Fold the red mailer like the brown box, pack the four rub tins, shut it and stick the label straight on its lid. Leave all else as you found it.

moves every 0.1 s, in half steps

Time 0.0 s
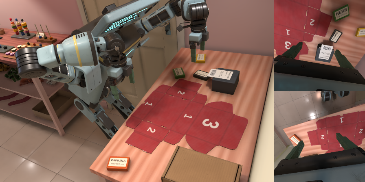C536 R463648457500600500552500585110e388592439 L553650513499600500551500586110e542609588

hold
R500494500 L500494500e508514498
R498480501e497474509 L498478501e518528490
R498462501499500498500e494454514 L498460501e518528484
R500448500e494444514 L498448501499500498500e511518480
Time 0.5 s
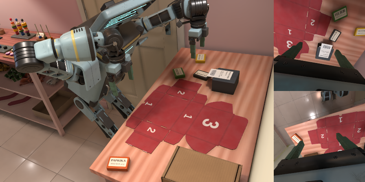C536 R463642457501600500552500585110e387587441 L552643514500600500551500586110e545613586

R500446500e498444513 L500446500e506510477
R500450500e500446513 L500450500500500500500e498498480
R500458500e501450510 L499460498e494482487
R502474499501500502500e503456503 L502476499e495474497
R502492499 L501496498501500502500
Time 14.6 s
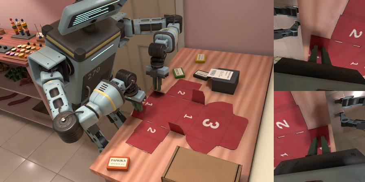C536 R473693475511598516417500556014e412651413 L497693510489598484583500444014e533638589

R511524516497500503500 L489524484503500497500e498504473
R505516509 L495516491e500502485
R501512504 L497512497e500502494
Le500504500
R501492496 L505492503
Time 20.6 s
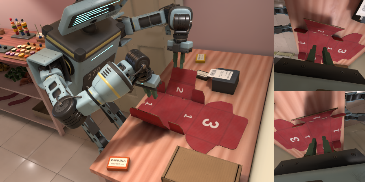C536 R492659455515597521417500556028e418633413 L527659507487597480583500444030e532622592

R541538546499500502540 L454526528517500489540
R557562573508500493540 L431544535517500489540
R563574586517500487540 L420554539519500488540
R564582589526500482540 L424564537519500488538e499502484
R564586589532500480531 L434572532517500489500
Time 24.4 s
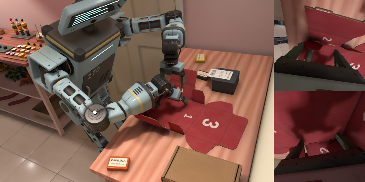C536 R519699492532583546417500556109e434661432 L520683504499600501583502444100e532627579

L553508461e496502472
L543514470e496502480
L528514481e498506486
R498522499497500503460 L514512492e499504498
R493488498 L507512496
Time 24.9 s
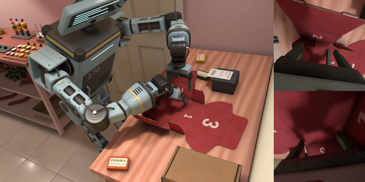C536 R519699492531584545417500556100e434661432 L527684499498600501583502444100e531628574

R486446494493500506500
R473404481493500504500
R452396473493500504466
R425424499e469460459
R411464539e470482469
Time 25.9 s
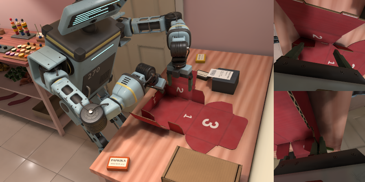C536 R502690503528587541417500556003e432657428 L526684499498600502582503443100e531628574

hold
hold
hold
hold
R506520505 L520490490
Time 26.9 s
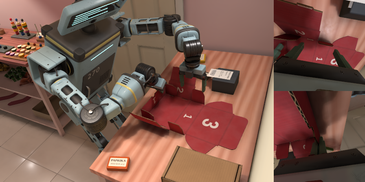C536 R502690503529587541417501556002e432657428 L543682489499600501583501444100e528627564

L534570488e495530483
L513572500e500528500
L495546510
L484518515
L485498513
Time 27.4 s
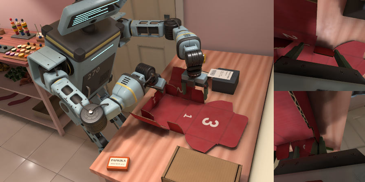C536 R502690503528587541417501556002e432657428 L543693490501600500583499444100e529633564

L484494511
L483488511
L477482515503502503500
L471478521
L461476524504502505487
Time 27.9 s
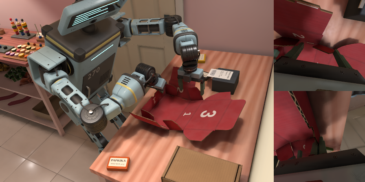C536 R502690503528587541417500556002e432657428 L539687492503600498583497444101e530630568

L456476526505502509500
L452480527508500512474
L452492527510500512500
L454502526509500510500e502494512
L459510525507500508500e503496516
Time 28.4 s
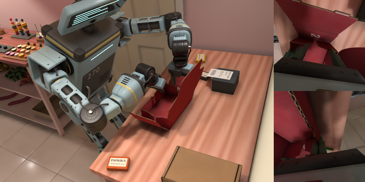C536 R502690503529587541417501556002e432657428 L527682498498600502583503444072e531628573

L464514525
L476518518500502500500
L492518509496500495500
L497516505497500497500
hold
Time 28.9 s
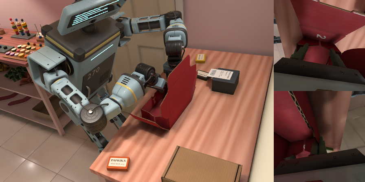C536 R502690503529587541417501556002e432657428 L523683501501600500583499444072e532628577

hold
R507516504501500502528
R505504503
R498482492
R484448474500502500526
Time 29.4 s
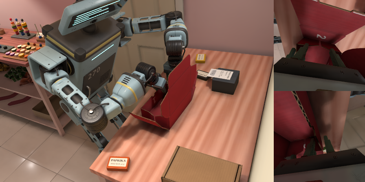C536 R502688502528587541417500556038e432656428 L523683501500600500583500444072e532628577

R471428450500508500500
R464420434501516502500e459452454
R458430416500538508500e445450448
R456442401498558513500
R454452395498568513500
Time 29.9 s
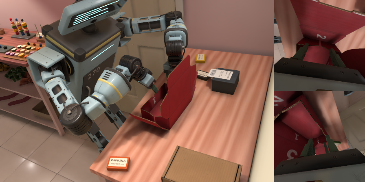C536 R491669480535589530441496581044e420645415 L523683501500600500583500444072e532628577

R452452393498570513500
R452454393498570513500
R451458391498570513500
R454472387498570513500e437466477
R456490382498570515500e438474481
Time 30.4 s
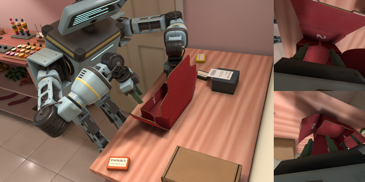C536 R478659451535593504503495600044e402635407 L523683501500600500583500444072e532628577

R460504378498570515500e444486486
R464516379498568513500e449492490
R470534394498560513500
R479554416497550511500
R498576457498530507500
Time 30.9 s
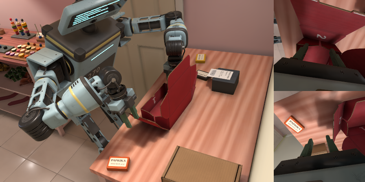C536 R470668424522597486555499583044e389635404 L523683501500600500583500444072e532628577

R516580497498512501500
R538534543496502495500
R553482574493498492500
R554462576490498488500
R547472565489500484500e561486517
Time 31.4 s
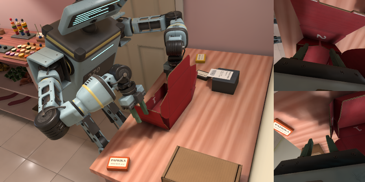C536 R481670437528594481557500582044e401638407 L523683501500600500583500444072e532627577

R543484560489500484500e555490517
R542492558489500484511e556496521
R539506553489500484500
R533520547489498484513 L501514502
R525532534492498486500
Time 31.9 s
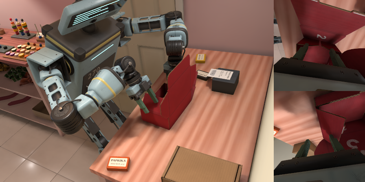C536 R490671451542586471557500582065e414638412 L523683501500600500583501444072e532627577

R518540524493500490500
R513546517496500495500
R510550514
R506554507
R503556503500498500497e497522503
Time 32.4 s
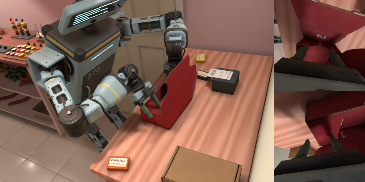C536 R493683455545584469557500582065e417646414 L523683501500600500583501444072e532627577

R499556498497498503500
R496550493493500506489
R496548495490500507500
R499544496490500507488
R501530498492500507500
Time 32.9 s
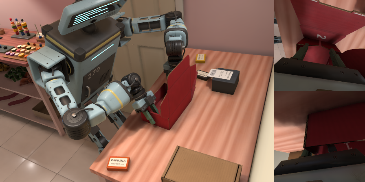C536 R493695454542583464556507582040e418651416 L523683501499600500583500444072e532627577

R502512499493500506483
R498506494
R493506490499502502490
R493510490497502505490
R494506487499502504490
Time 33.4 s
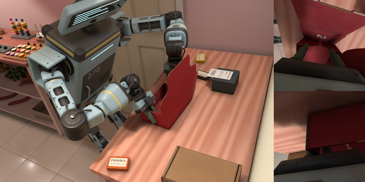C536 R492695454545583467555503583018e416652415 L523683501499600500583500444072e532627577

R495508489501504502490
R495506491506504500500
R499508496502502501500
R501506496499500502497
hold
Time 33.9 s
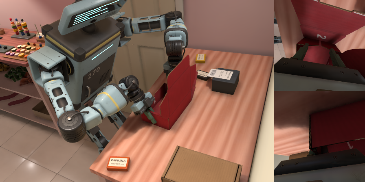C536 R492695453546583469556500583009e414653414 L523683501499600500583500444072e532627576

R501506498501500502500
R501508498
R501514498
R502520499e500502500
R502528499
R502534499
R502540499
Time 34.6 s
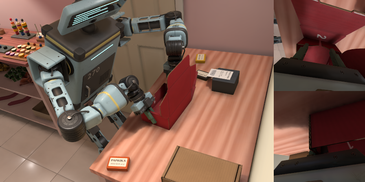C536 R492695453546583469557500582009e414652414 L523683501500600500583500444072e532628576

R502546499
hold
hold
hold
hold
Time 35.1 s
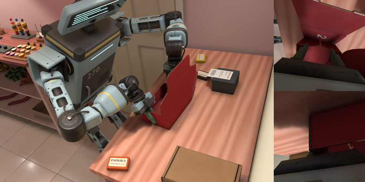C536 R492696453546583468557500582009e414652414 L523683501499600500583501444072e532628576

R502542499
hold
hold
R501538498499500504513
R499536496494500508519
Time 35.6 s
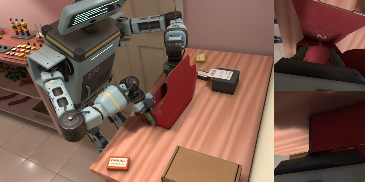C536 R491697453544584468557502582022e414653414 L523683501499600500583501444072e532628576

R497528490485500513500
R498524486481500512488
R505524494496500499500
R511524501511502486500
R508524500511502486500
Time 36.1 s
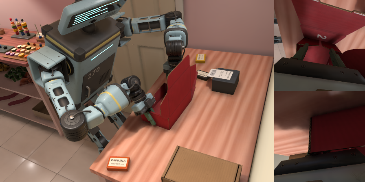C536 R491697454542585469556503583016e416653415 L523683501499600500583501444072e532628576

R505522494502502491500
R504522493
hold
hold
hold
R505518496498502494500 L490486503
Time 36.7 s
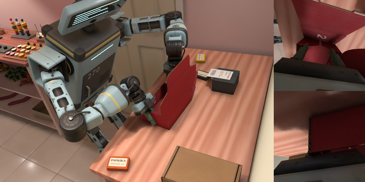C536 R491697454543585470556501583016e415653415 L523683501499600500583501444072e532628576

R506514500498502494493e501502502 L479456508500498500472
R507512502498502494500 L476424518498482499500
L483410534494462500500
L500422556487436500500e502462570
L523442570485414498500e501468594
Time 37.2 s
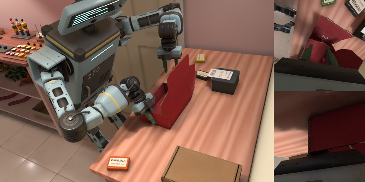C536 R492697454544585471556500583010e415652415 L519664511502600494597497477044e532619586

L550470571482404497500e496484599
L571490564482402497500
L585504562482402497500
L589512561483404499500
L585526554483410499500
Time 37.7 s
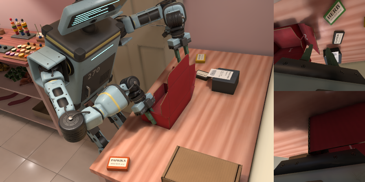C536 R492697454544585471556500583010e414653414 L539662528516598485578497562044e530619610

L573542541487422498500e491520547
L541568513493454498500e498520515
L508580483498484499500
L471538446496498495500
L447482420493500490500
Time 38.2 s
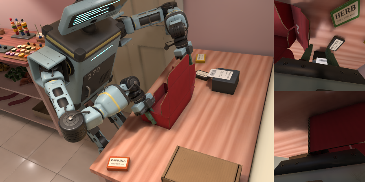C536 R492697454544585471556500583010e414653414 L542674524524596484557500582044e530625611

L444462418490500486500
L453474435490500486500e506478444
L459486441490502486500
L459494441489502484511
L463508446490500486500
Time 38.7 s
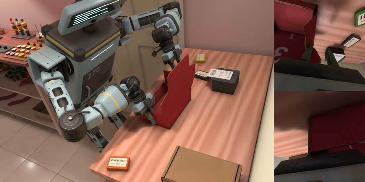C536 R492697454544585471556500583010e414652415 L529669507537590475557500582051e532620595

L470520455490500486522
L480532466490502486500
L484538475491502490500
L489546483494500495500e499518477
L492550488
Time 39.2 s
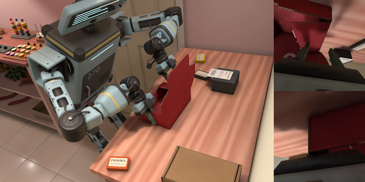C536 R492697454544585471556500583010e414652415 L524678499545584469557500582066e532625585

L496554493
L499558498502502501496
L503556503506502498500
L506550507507500496490
L506548507508500493500
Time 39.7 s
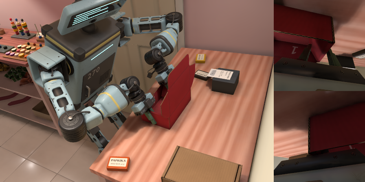C536 R492697454544585471556500583010e414652415 L524691499547584471557497582052e532632583

L505544503510500493488e497512476
L504530501511500495500
L504512499507500496483
L505504503
L509502508502500499490
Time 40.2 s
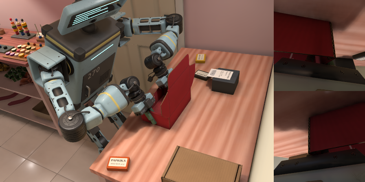C536 R492697454544585471556500583010e414652414 L524696500548584473558493581024e532634580

L508504506504498499490
L508504506502498499490
L506506505499498502491
L505504503495498506500
L502504499497500503497
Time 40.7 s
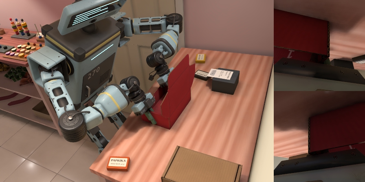C536 R492697454544585471556500583010e414652415 L525696501545584469557500582010e533635585

hold
L502504499500502500500
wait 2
L501512498
L501522498
L501528498
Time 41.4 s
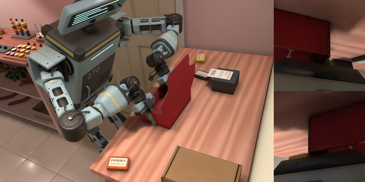C536 R492697454544585470556500583010e414652415 L525696501546584470556500583009e533635585

L502536499
L501540498
L501544498
hold
hold
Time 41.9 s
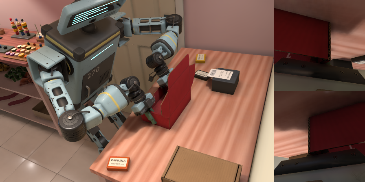C536 R492697454544585471556500583010e415652415 L525696501547583470555499583009e532636585

hold
hold
hold
hold
hold
L502538499504504501513
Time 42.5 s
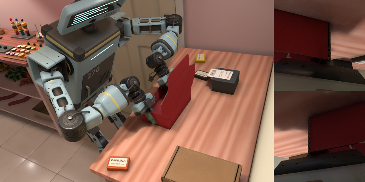C536 R492697454544585470556500583010e415652415 L525696501547583470555499583009e532636584

L502536501508504500519
L506536507517504493500e497502476
L511528509518504484492e497496470
L508528500500502494500
L502528491483500507500
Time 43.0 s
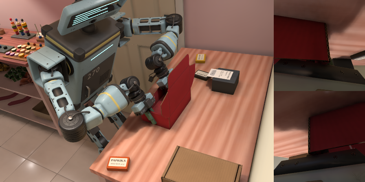C536 R492697454544585470557500583010e415653415 L525697501547585476558491581015e532634581

L503526495485498505500
L508526498491498498500
L508526500
hold
hold
hold
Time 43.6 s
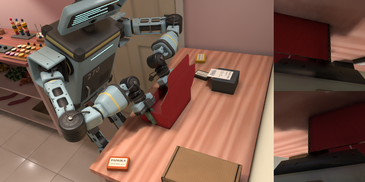C536 R492697454544585470557500583010e415653415 L524698500543585471557499582015e533636584

R504504499497502497526 L508510500496500495520
R504492499 L506494500494500495500
R501466502 L504468501
R497438503497500497540 L499440504495498497540e501464510
R487412504500500500540 L492410509498500501540e500444513
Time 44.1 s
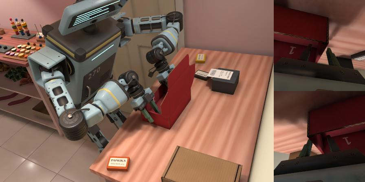C536 R491688455544584470557500582057e415650414 L524689501544585470557500582057e533632586

R482400501504502507535 L492396515504500505535e499446517
R473422493519500528500 L498418528520500525500e497460518
R467450487533500547500 L503448537535500546500e498472513
R470466484533500547500e498460494 L505468532533500547500
R476480490525500536500e501464496 L501480525525500536500
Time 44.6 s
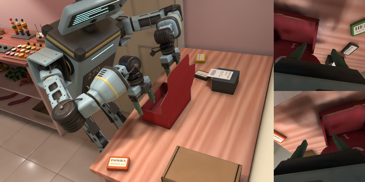C536 R484671452517598488557500582085e416637412 L524672509517598489557500582085e532622589

R488484495514500519500e502474499 L500486515514500519500
L499494504
hold
hold
hold
hold
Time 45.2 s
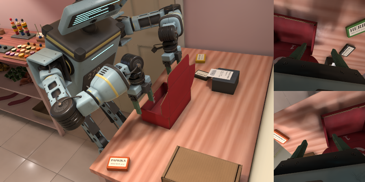C536 R483670452511599492557500582085e416634412 L524670510512599492557500582085e532621589

L498502501
R500504500 L498504501
hold
R500502500
hold
hold
